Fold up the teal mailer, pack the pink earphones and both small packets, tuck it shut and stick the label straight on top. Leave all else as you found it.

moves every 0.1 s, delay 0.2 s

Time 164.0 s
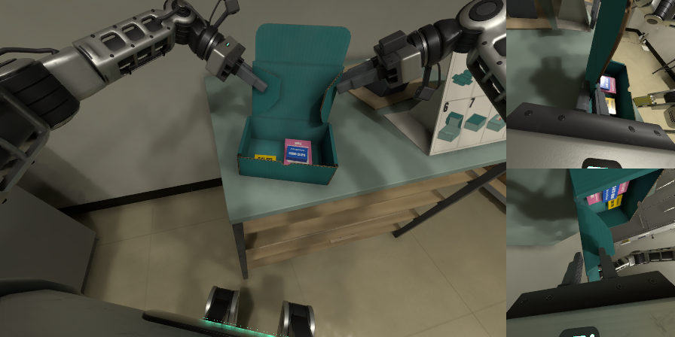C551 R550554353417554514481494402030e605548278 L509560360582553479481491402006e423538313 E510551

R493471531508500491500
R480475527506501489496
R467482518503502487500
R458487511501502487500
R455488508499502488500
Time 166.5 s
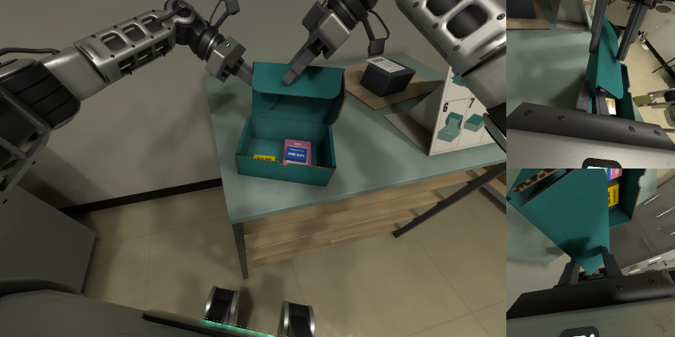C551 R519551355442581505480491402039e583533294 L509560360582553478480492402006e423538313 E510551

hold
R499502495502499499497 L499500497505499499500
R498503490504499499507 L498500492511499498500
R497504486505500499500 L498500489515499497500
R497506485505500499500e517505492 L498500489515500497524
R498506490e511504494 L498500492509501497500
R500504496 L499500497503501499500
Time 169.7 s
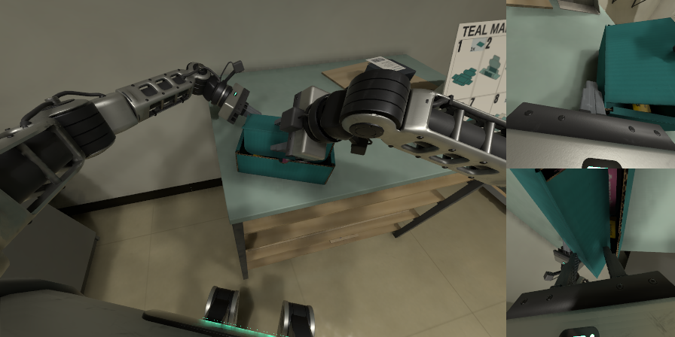C551 R514573330460572556484555418061e603551279 L512589364585550481481496402000e430552312 E510551

R498505489481500503500e495501504
R498503493481500503500
R499501498483500504500
R499505499486500503500
R500511499490500502500
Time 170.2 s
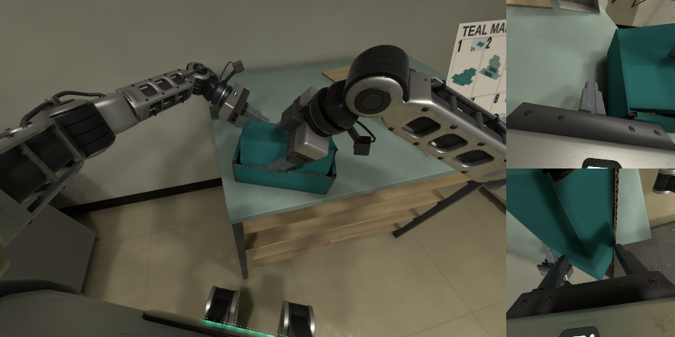C551 R513575324455584532481526405086e600554280 L512589364585550481481496402000e430552312 E510551

R500516499
R500517500
R500513500
R500509500
hold
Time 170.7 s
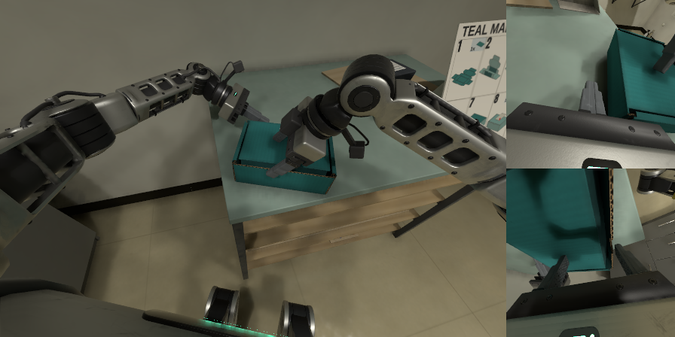C551 R513581324453585522480515403086e599557279 L512589364585550481481496402000e430552312 E510551

R500507499
hold
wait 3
L500501501
hold
hold
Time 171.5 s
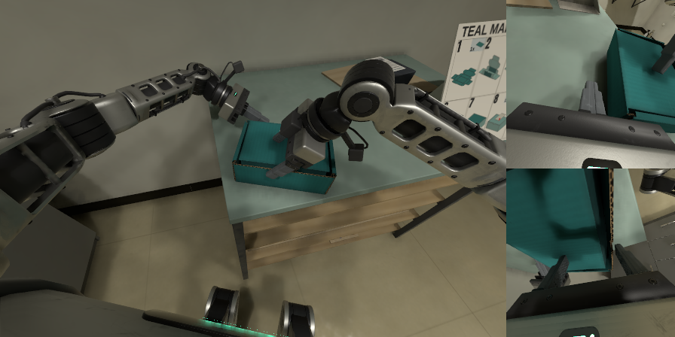C551 R513581324453585524480517403086e599558279 L512589364585550481481497402000e430552312 E510551

R500498499 L493493503
R499489498 L485485506
R498475497 L476474510
R501466496 L467466512500499500514
R511471501497499499500 L458465511499496500507
R522481507495499498480 L452469509497491499500
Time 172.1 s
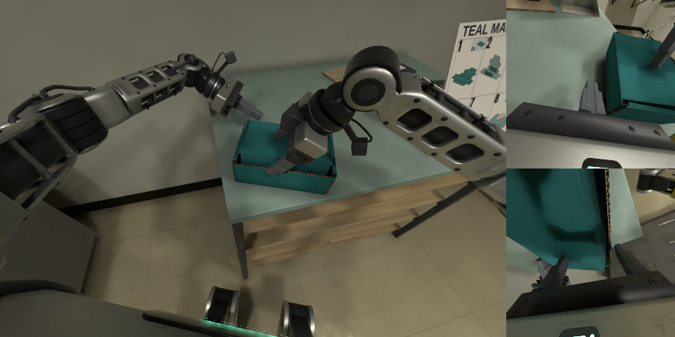C551 R513576323453586522480515403086e598555280 L506583366585550481481496402000e427549312 E510551

R532490513495500498500 L446475507495485499508
R537495515494499498461 L441481505493479499516
R538497515494499498500e511488495 L439486504493477498500
R535498515494499498474 L438487505493476498508
R529499512495500498500 L437488504493476498500
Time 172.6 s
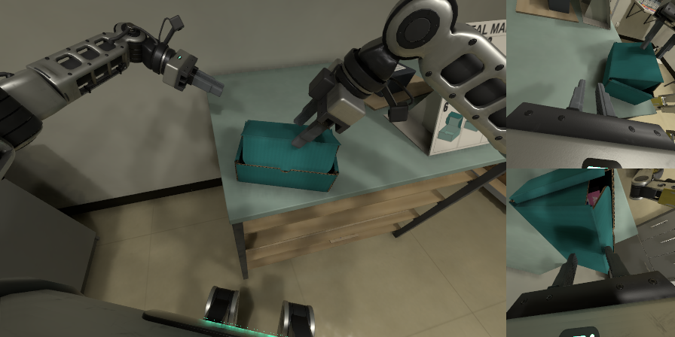C551 R526566327456588514482507402039e602549280 L478567371587549498504490401020e406542304 E510551

R521499508497500498500 L436489503493477498509e467486465
R511499504 L436488503492477498500
L436487504492476498508
L433487505493476499500
L431487505493476499508
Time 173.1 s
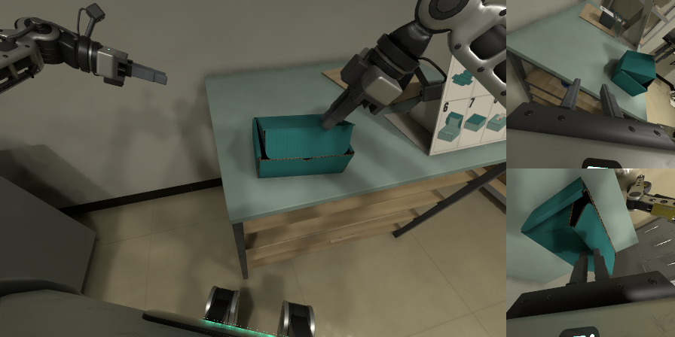C551 R539565332458590507483500401013e606545278 L443560373582547531546476415037e386537285 E510551

L432488504493476499500
L434489503493477499508
L434490503493477499500
L434491503493476498507
L438491501494477498500
